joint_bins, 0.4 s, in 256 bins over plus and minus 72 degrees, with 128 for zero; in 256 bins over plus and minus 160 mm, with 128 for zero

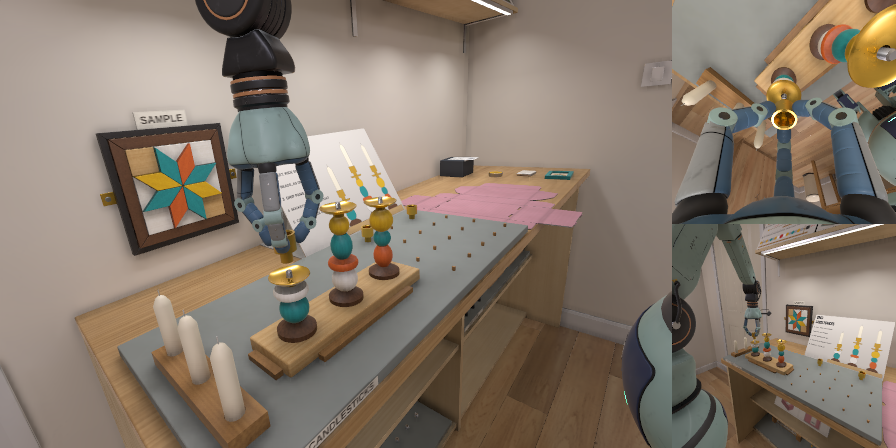R joints -26 21 109 -4 45 -169, 405 199 976, -1 0 -100, -95 -30 1, 23, tips 0 -19 146, 18 9 146, -16 10 145. Torso joints 287. Base. Camera 87 421 1109, 68 -67 -31, -72 -69 -9

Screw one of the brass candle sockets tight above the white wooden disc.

128 129 128 127 127 129 14 128 128 128 128 128 128 128 128 128 128 128 128 128
